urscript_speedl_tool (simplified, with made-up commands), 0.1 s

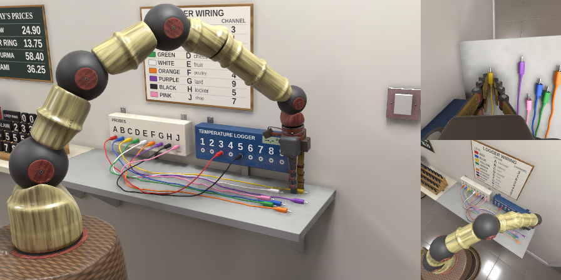R 244 528 1304, 8 99 13, -49 16 -86, 11. Base. Camera 549, -1 28 96, 100 3 0

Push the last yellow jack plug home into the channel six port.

speedl(in_tool([-0.012, -0.018, -0.106, 0.00, -0.03, -0.17]), a=5)
rq_move(255)
set_base([0.000, 0.000, 0.00])
